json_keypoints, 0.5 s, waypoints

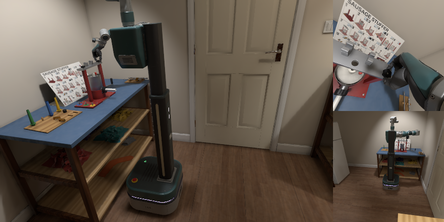R 531 -330 1058, 1 1 -100, 98 -19 0, 12, tips 14 29 124, 16 66 125, 6 45 63, -10 42 56, -22 42 51. Base. Camera -495 1119 1349, 28 -86 -43, -96 -27 -7
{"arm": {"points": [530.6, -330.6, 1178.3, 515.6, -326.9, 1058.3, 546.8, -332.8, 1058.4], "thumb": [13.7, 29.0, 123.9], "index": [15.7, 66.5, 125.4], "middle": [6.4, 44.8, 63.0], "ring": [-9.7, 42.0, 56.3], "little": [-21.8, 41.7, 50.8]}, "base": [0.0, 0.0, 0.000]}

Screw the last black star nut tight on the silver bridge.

{"arm": {"points": [530.2, -330.2, 1178.5, 523.2, -323.5, 1058.5, 538.0, -337.0, 1058.5], "thumb": [19.2, 48.2, 117.8], "index": [18.3, 45.7, 118.5], "middle": [6.4, 45.0, 63.5], "ring": [-9.8, 42.2, 56.1], "little": [-21.2, 41.0, 51.2]}, "base": [-0.1, 0.0, -0.001]}
